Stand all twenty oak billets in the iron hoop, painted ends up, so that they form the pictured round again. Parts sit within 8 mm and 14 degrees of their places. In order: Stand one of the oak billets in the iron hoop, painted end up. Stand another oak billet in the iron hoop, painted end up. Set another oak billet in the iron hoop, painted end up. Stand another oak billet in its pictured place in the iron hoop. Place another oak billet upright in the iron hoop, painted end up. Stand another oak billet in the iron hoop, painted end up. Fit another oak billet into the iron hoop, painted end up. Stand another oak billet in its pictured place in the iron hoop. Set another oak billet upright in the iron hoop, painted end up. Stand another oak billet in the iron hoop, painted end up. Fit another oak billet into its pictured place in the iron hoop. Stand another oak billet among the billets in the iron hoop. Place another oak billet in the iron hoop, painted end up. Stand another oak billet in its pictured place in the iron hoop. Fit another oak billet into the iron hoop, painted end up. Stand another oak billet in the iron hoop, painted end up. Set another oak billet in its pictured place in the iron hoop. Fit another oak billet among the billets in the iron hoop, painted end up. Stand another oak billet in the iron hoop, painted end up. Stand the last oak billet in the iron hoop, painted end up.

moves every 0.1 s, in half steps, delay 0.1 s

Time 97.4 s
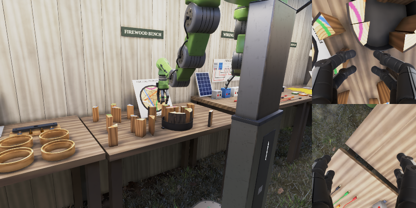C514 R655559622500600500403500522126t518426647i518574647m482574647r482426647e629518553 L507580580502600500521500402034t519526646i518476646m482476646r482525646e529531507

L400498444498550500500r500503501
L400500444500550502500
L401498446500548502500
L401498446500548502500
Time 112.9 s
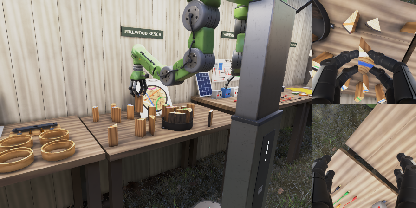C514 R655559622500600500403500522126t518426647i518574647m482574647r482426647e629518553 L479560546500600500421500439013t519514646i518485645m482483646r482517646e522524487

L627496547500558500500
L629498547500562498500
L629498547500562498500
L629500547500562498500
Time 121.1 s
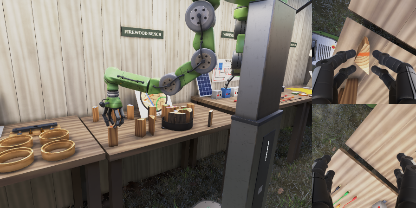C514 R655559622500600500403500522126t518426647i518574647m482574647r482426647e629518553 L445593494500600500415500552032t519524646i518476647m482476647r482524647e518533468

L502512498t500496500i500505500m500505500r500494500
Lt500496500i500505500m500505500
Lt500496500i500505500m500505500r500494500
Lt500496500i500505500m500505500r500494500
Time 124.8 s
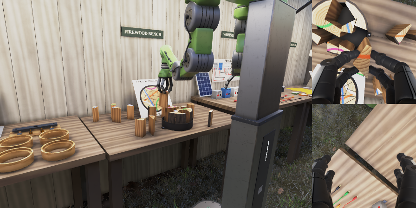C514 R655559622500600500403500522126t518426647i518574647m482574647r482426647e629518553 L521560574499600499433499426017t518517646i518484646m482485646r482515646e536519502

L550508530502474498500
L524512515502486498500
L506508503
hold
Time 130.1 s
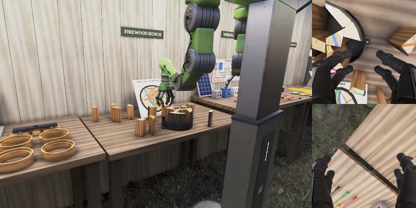C514 R655559622500600500403500522126t518426647i518574647m482574647r482426647e629517553 L513580559500600500416501446046t518531646i518469646m482469646r482531647e535533486

L438500425498546500500
L438502425500544500500
L448512434500538502500
L457522447498530502500e503498471
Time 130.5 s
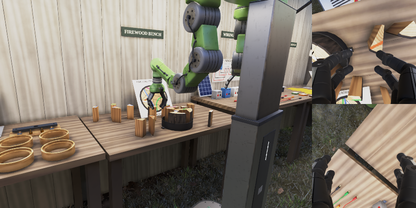C514 R655559622500600500403500522126t518426647i518574647m482574647r482426647e629517553 L500581544500600501403501476046t518531646i518469646m482469646r482531647e535533476

Re500506502 L472522467498520500500e501494488
L486518484500510500500e501500492
L495512491e501504496
Le502502500
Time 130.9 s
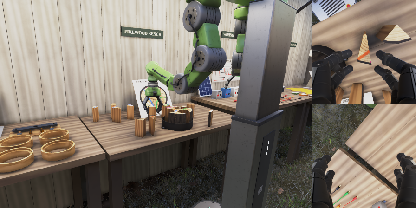C514 R655559622500600500403500522126t518426647i518574647m482574647r482426647e629518553 L496585539501600500401501486046t518531646i518469646m482469646r482531647e535533473

hold
hold
L500510498
L500522500
L500530498
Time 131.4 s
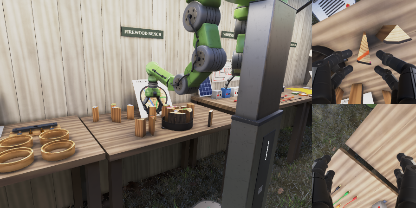C514 R655559622500600500403500522126t518426647i518574647m482574647r482426647e629518553 L496587539500600500401500486046t518531646i518469646m482469646r482531647e535534473

L500530498
L500526498
L500520498t500498500i500502500m500503500r500497500
L500510496t500496500i500504500m500505500r500495500
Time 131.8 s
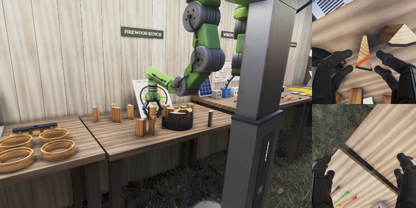C514 R655559622500600500403500522126t518426647i518574647m482574647r482426647e629518553 L496593540500600500401500486046t518531646i518469646m482469646r482531647e535535473

L500504496i500504500r500495500
Lt500496500i500505500m500505500r500495500
Lt500496500i500504500m500505500r500495500
Lt500496500i500504500m500500501r500498500
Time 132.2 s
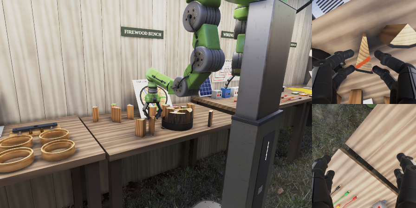C514 R655559622500600500403500522126t518426647i518574647m482574647r482426647e629518553 L496594539500600500401500486037t518526646i518474646m482474647r482526647e535536473

Lt500496501i500504501m500499500r500500499
Lt500496500i500504500
Lt500496500i500505500m500500499
Lt500495500i500506500
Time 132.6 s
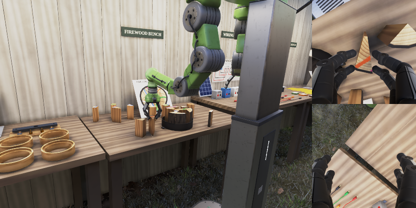C514 R655559622500600500403500522126t518426647i518574647m482574647r482426647e629518553 L496594539500600500401500486027t518521646i518478647m482473647r482526646e535536473

Lt500496500r500501501
Lt500496500i500505500
Lt500499500i500502499m500501500r500499500
Lt500494498i500510497m500510498r500490498
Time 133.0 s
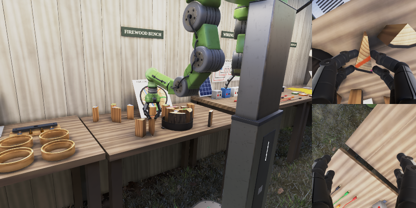C514 R655559622500600500403500522126t518426647i518574647m482574647r482426647e629518553 L496594539500600500401500486020t518518647i518482647m482473646r482527647e535536473

Lt500488495i500517493m500518495r500482495
Lt500484493i500522490m500522493r500479493
Lt500487495i500518493m500517495r500484495
Lt500490496i500514494m500513496r500489496
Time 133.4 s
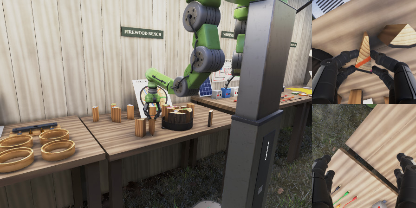C514 R655559622500600500403500522126t518426647i518574647m482574647r482426647e629518553 L496594539500600500401500486017t518517646i518484646m482475646r482523646e535536473

hold
hold
L500480498
L500456498
L500418496
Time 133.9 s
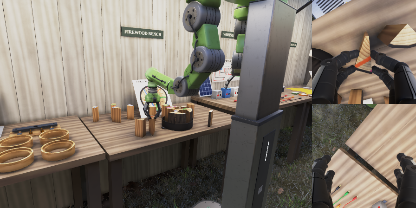C514 R655559622500600500403500522126t518426647i518574647m482574647r482426647e629518553 L496591539500600500401500486017t518517646i518484646m482475646r482523646e535535473

L502382498t500489495i500515494m500514495r500488496
L509372507t500487495i500517493m500516495r500486496
L521384522t500486494i500519492m500519494r500484495
L542422547498500500500t500485494i500520491m500519493r500483494e496446537
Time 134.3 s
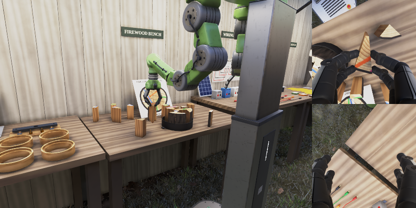C514 R655559622500600500403500522126t518426647i518574647m482574647r482426647e629518553 L497567541500600501401500486017t518517646i518484646m482476646r482523646e534524477

L563460573e500466552
L578486591500496500500e504484564
L587498600500494500500
L591498604502492498500
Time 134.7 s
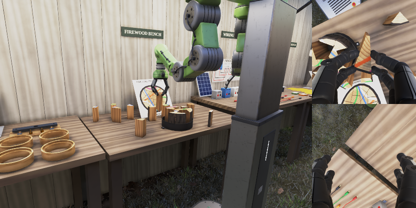C514 R655559622500600500403500522126t518426647i518574647m482574647r482426647e629518553 L511560558499600499401499484017t518517646i518484646m482477645r482522645e535519490

L591498602502490498500
L591498602502486500500
L589496600504486500500
L580498591504486500500
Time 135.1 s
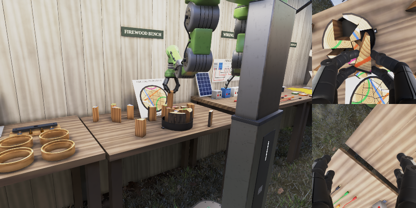C514 R655559622500600500403500522126t518426647i518574647m482574647r482426647e629518553 L531560581499600498403499476017t518517646i518484646m482477645r482522645e540516510

L566500577504486500500
L545506551504490498500
L523512523504494498500
L507510505
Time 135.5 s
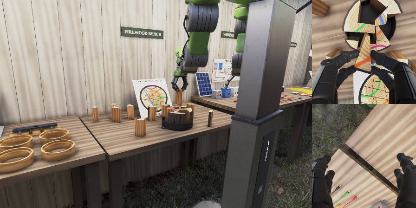C514 R655559623500600500403500522126t518426647i518574647m482574647r482426647e629518553 L544561596500600499405499468017t518517646i518484646m482477645r482522645e544513520

hold
hold
hold
L498498502500494500500
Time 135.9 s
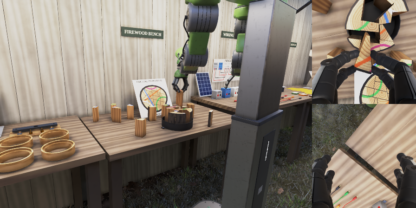C514 R655559622500600500403500522126t518426647i518574647m482574647r482426647e629518553 L544562596500600500406500467017t518517646i518484646m482477645r482522645e544514520

L497498506498488498500
L495500507498484498500
L495498505498484498500
L496502500
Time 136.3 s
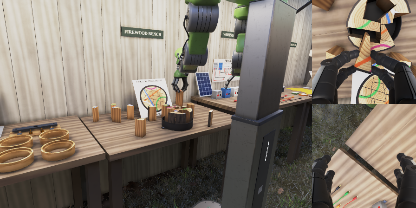C514 R655559622500600500403500522126t518426647i518574647m482574647r482426647e629518553 L544563598501600499409500458017t518517646i518484646m482477645r482522645e543512522

L500504498500498500500
L501514496m500517495r500485496
L501518496
L500526496
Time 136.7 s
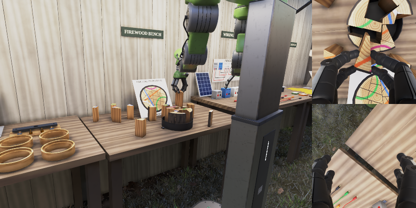C514 R655559622500600500403500522126t518426647i518574647m482574647r482426647e629518553 L544565598501600498410500456017t518517646i518484646m482477645r482522646e543513522

L500532496
L500540496
L501546492
L503548490
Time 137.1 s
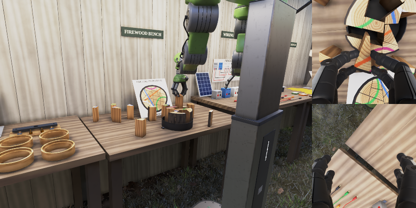C514 R655559622500600500403500522126t518426647i518574647m482574647r482426647e629518553 L544574598501600498410500456017t518517646i518484646m482477646r482521646e543516521

L503546490
L501536494
L500528496
L500524496
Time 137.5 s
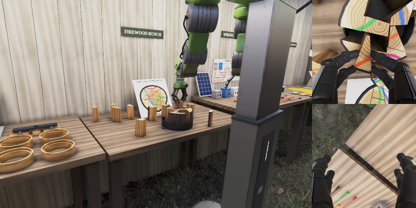C514 R655559622500600500403500522126t518426647i518574647m482574647r482426647e629518553 L544583597501600498410500456017t518517646i518484646m482477646r482521646e543518521

L501524494500498500500
L500516496
L500508496t500488495i500515494m500514496r500489496
Lt500496499i500505498m500505499r500496499
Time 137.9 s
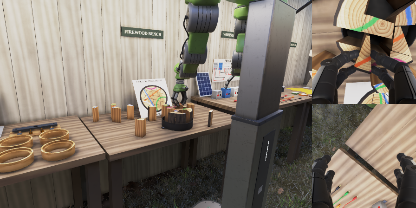C514 R655559622500600500403500522126t518426647i518574647m482574647r482426647e629518553 L544588596501600498410500456017t518517646i518484646m482477646r482521646e543519521

Lt500501500i500499500m500499500r500501500
Lt500501500i500499500m500499500r500501500
Lt500501500i500499500m500498500r500502500
Lt500502500i500498500m500498500r500503500
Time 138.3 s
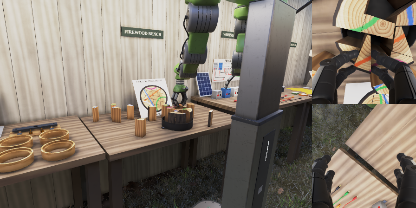C514 R655559622500600500403500522126t518426647i518574647m482574647r482426647e629518553 L544588596501600498410500456021t518519647i518482646m482475646r482523646e543519520

Lt500506500i500492500m500496500r500504500
Lm500497500r500502500
Lt500504500m500499500
Lm500502500
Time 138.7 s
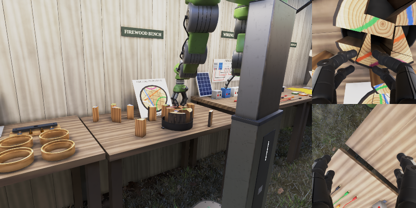C514 R655559622500600500403500522126t518426647i518574647m482574647r482426647e629518553 L544588596501600498410500456033t518525647i518476646m482472646r482526646e543519520

Lt500504500i500496500m500500501r500503500
Lt500504500i500496500m500498500r500504500
Li500496500m500498500
hold
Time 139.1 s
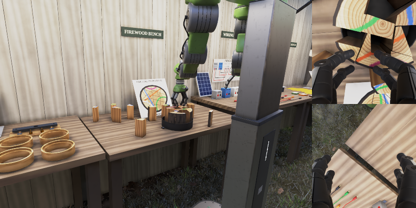C514 R655559622500600500403500522126t518426647i518574647m482574647r482426647e629518553 L544588596501600498410500456041t518529647i518472647m482471647r482529646e543519520

hold
hold
R492504497500496500500t500505500i500495500m500495500r500505500 L500482496
R477514497500488500500t500511500i500489500m500489500r500511500 L495458495
R447530496500470500500t500512500i500489500m500489500r500511500 L478418485500496500500
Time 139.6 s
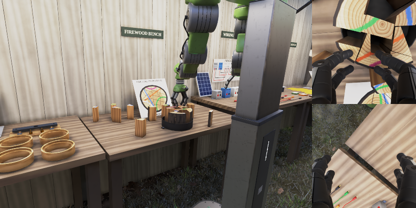C514 R654560622500600499402500520126t518429647i518571647m482571647r482429647e628519552 L544586597501600498410500456043t518529647i518470647m482471646r482530646e543519520

R413544497500450500500t500510500i500489500m500489500r500511500 L456388471500490500500
R387550498502434500500t500507500i500489500m500489500r500511500 L427388451500484500500
R371552498502426502500t500505500i500489500m500489500r500511500 L403406433498478500500
R365552499500422502500t500505500i500489500m500489500r500511500 L394446422498474500500
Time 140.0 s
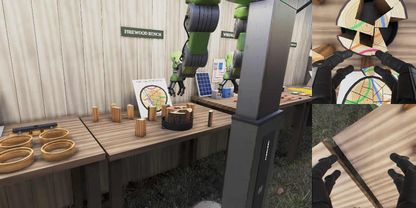C514 R634570623501600500402500479098t518442647i518556647m482556647r482444647e621525548 L532564589501600499415501448043t518529647i518470647m482471646r482530646e537518513

R365550499500418500500t500506500i500489500m500489500r500511500 L389480417498472500500
R365536499500420502500t500507500i500489500m500489500r500511500 L390496411498470500500
R365520501502420502500t500508500i500489500m500489500r500511500 L394500408498470500500
R365508501502420502500t500509500i500489500m500489500r500511500 L397502404498468500500
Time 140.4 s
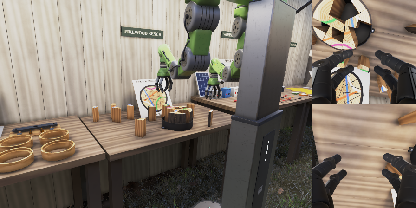C514 R604579623501600499432500427078t518450647i518543647m482543647r482457647e613527548 L508559571502600500428502431043t518529647i518470647m482471646r482530646e529521500

R369500500500424502500t500509500i500495500m500495500r500505500 L401500399498468500500
R379496499500432504500t500509500i500495500m500495500r500505500 L404500395498466502500
R399496498500444504500t500509500 L408502392496464502500
R435498498500464502500t500503500i500492499m500492499r500508499 L414502388496464500500
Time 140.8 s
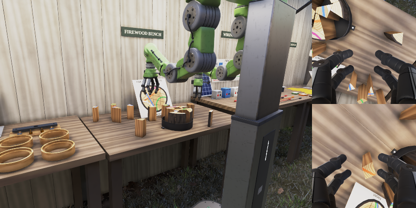C514 R576580623501600500480500402059t518461647i518535647m482535647r482465647e605525553 L487559550501600501447501415043t518529647i518470647m482471646r482530646e525523487

R468496500500482502500t500513497i500477494m500477494r500523494 L419500385498464500500
Rt500502499i500498499m500498499r500502499 L425500382498462500500
R500498500t500501500i500506501m500506501r500494501 L429500378498460502500
L432500375498460502500
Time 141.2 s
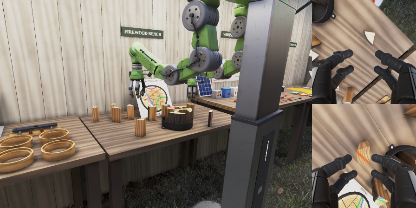C514 R570580623500600500492500400039t518469646i518523645m482523645r482477645e603524554 L470559525502600501473501404043t518529647i518470647m482471646r482530646e523524476

L436502373498460500500
L442502372498460500500
L448502369498458500500
R502498498 L453500367498458500500
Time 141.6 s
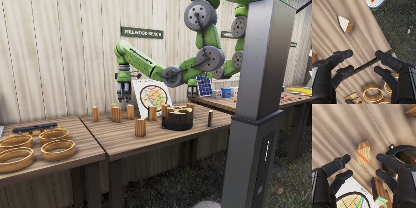C514 R570580623500600500492500400051t518466647i518533647m482533647r482467647e603524554 L456559498501600502503501400043t518529647i518470647m482471646r482530646e521524468

L457500366496458502500
L463500365496458502500
L469500363498458500500
L475500362498460500500
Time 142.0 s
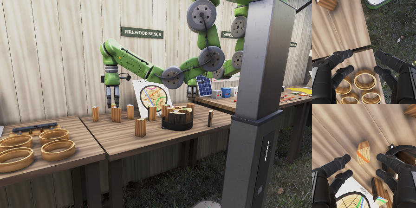C514 R570580623500600500492500400051t518466647i518533647m482533647r482467647e603524554 L447559470500600501534501406043t518529647i518470647m482471646r482530646e518524460

L477502364498462500500
L483502375498466500500
L489500395496470500500
L495500430496480500500
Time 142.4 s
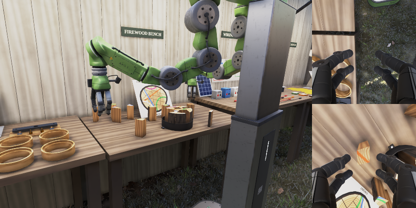C514 R570580623500600500492500400051t518466647i518533647m482533647r482467647e603524554 L442559442500600501558501418043t518529647i518470647m482471646r482530646e512524453

L500498464498490500500
L502498486
hold
hold
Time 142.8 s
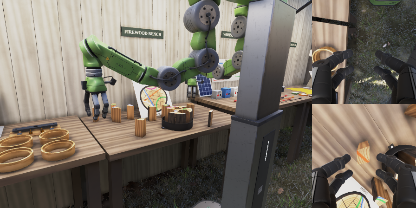C514 R569580623500600500492500400051t518466647i518533647m482533647r482467647e603524554 L441559435500600500563500423043t518529647i518470647m482471646r482530646e511524451

hold
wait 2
Le517460504
L504498501
hold
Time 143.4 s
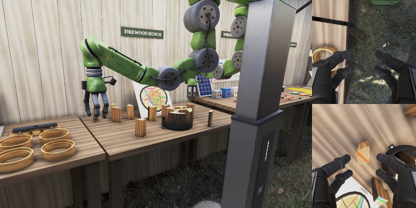C514 R569580623500600500492500400051t518466647i518533647m482533647r482467647e603524554 L441559435500600500563500423043t518529647i518470647m482471646r482530646e512524451

hold
hold
R502514500t500501500i500498500m500498500r500502500 L502500500
R502530502t500505499i500492498m500492498r500508498
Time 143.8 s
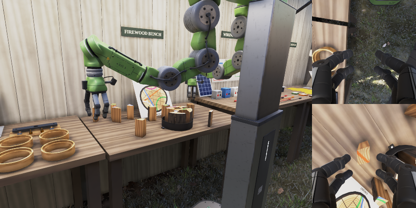C514 R570580623500600500492500400051t518466647i518533647m482533647r482467647e603525554 L442559435500600500563500423043t518529647i518470647m482471646r482530646e512524451

R502536502t500502500i500498500m500498500r500502500
R502534500t500504499i500495499m500495499r500505499
R502532498t500500501i500502501m500502501r500498501
R502532500
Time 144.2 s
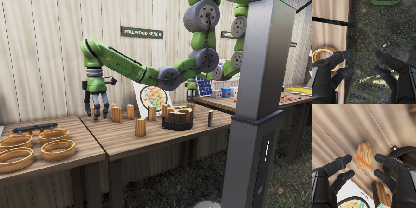C514 R570588623500600499492499400042t518470646i518528646m482528646r482472646e603527554 L441559435500600500563500423043t518529647i518470647m482471646r482530646e512524451

R502526500
R504520500t500503500i500497500m500497500r500503500
R502510500t500506500i500495500m500495500r500505500
Ri500495500m500495500r500505500
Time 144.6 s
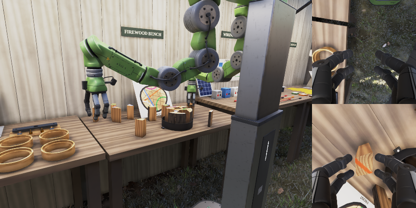C514 R570594623500600499492499400042t518471647i518529647m482529647r482471647e603529554 L441559435500600500563500423043t518529647i518470647m482471646r482530646e512524451

Rt500506500i500495500m500495500r500505500
Rt500506500i500495500m500495500r500505500
Rt500503500i500498500m500499500r500501500
Rt500506498i500492498m500491498r500508498
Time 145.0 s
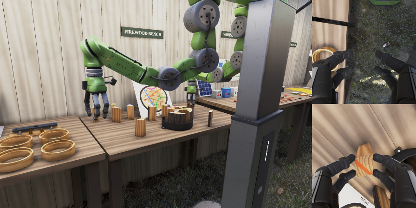C514 R570594623500600500492500400032t518477647i518525647m482525647r482475647e603529554 L441559435500600500563500423043t518529647i518470647m482471646r482530646e512524451

Rt500511495i500483494m500483494r500516494
Rt500516493i500477491m500477491r500523491
Rt500515494
Rr500521493
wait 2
R502484498
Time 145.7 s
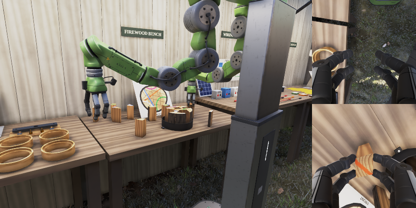C514 R570594623500600500492500400029t518478646i518523646m482523646r482477646e603529554 L441559435500600500563500423043t518529647i518470647m482471646r482530646e512524451

R502464498
R502430500
R502396500
R499380494
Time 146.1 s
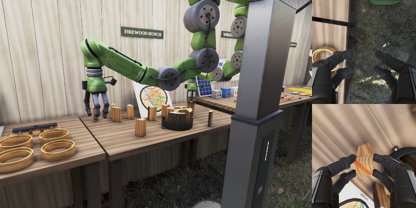C514 R570583623500600500492500400029t518478646i518523646m482523646r482477646e603525554 L441559435500600500563500423043t518529647i518470647m482471646r482530646e512524451

R492384487500498500500
R476412467500494500500
R457442445500488500500
R440472423498484498500
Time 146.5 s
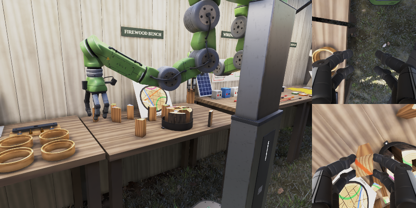C514 R566562618500600501495501400029t518478646i518523646m482523646r482477646e602517551 L442559435500600500563500423043t518529647i518470647m482471646r482530646e512524451

R430490408498480498500
R425500402498478500500
R426500404498478500500
R435500417498482500500
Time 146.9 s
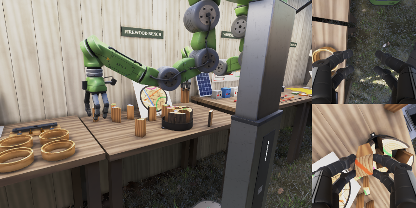C514 R550560598501600501511501401029t518478646i518523646m482523646r482477646e600518543 L441559435500600500563500423043t518529647i518470647m482471646r482530646e512524451

R449504432498484502500
R468510456498490502500
R485514478498494500500
hold
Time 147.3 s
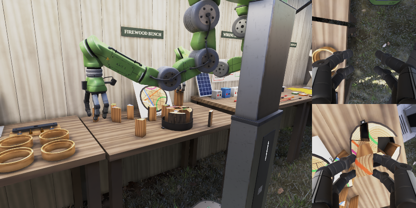C514 R540561586501600500520500402029t518478646i518523646m482523646r482477646e598519540 L441559435500600500563500423043t518529647i518470647m482471646r482530646e512524451

R502502500
R504498500500500502500
hold
hold
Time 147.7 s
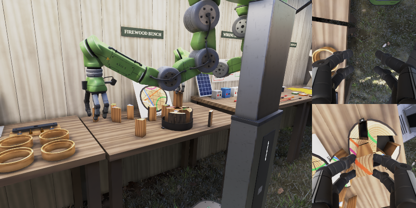C514 R539562585500600500521500402029t518478646i518523646m482523646r482477646e598520539 L441559435500600500563500423043t518529647i518470647m482471646r482530646e512524451

R500504500
R500510502498498500500e498500502
R502510502e500500500
R504506501
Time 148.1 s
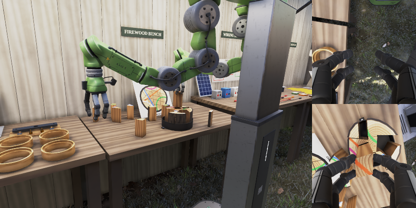C514 R539564585500600499522499402029t518478646i518523646m482523646r482477646e598520540 L441559435500600500563500423043t518529647i518470647m482471646r482530646e512524451

R502502500
hold
hold
R504498500
